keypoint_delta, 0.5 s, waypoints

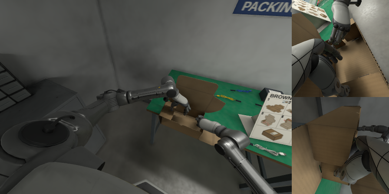R 374 617 396, 29 58 76, -93 -4 38, 0, tips 17 40 134, 25 53 135, 6 53 135, -11 52 132. L 219 579 445, -3 100 2, -97 -4 25, 70, tips 12 -10 133, 25 -96 136, 6 -97 135, -11 -97 132. Base. Head 27 45. Camera 1472, 0 70 71, 100 0 0

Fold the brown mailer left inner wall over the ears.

R500502504500501498500501498t498534484i493475487m500496498r500496498 L499503504500501498508499496t499504501i500502500m500502500r500502500 B500500500
